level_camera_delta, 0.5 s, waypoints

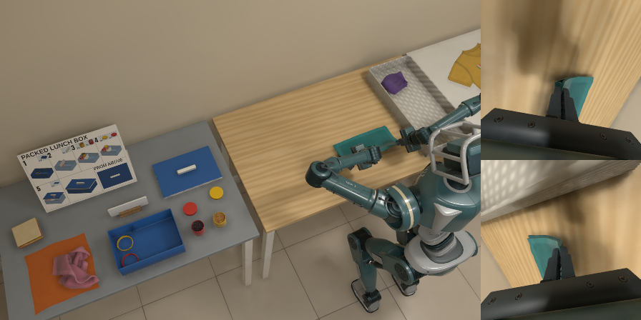R 740 1748 1185, -18 88 44, 35 47 -81, 4. L 503 1748 1091, -19 88 43, -35 -47 81, 4. Base. Camera 2601, -1 85 53, 100 1 0

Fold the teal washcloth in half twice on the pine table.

R530494462487493493526 L529497462486510495527 B500500500
